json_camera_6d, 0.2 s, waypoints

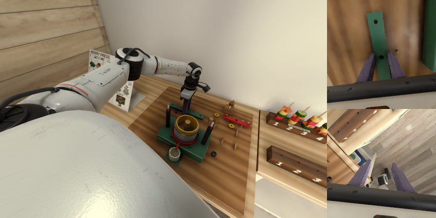R 496 238 250, 1 71 71, 24 68 -69, 60. L 139 5 735, 0 71 71, -52 60 -60, 36. Base. Head 46 45. Camera 550, 0 -71 -71
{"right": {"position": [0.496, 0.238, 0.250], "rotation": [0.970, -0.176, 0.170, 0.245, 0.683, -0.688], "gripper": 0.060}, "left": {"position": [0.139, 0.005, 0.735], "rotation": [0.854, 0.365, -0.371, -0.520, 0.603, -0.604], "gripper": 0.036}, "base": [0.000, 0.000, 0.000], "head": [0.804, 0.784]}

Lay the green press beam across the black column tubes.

{"right": {"position": [0.496, 0.238, 0.250], "rotation": [0.970, -0.176, 0.170, 0.245, 0.683, -0.688], "gripper": 0.060}, "left": {"position": [0.138, -0.002, 0.721], "rotation": [0.854, 0.365, -0.370, -0.520, 0.604, -0.604], "gripper": 0.022}, "base": [0.000, 0.000, 0.000], "head": [0.803, 0.782]}
